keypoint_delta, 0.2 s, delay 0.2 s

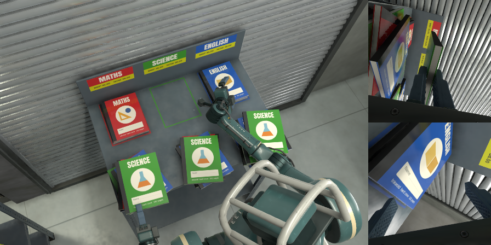R 219 1347 821, 36 50 79, -28 -75 60, 110. L -133 1285 302, -28 0 96, 0 -100 1, 12. Base. Camera 2302, 2 90 45, 100 -2 0

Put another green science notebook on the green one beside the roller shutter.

R511478491484469529492540476 L519496537486504496487481498 B500500500
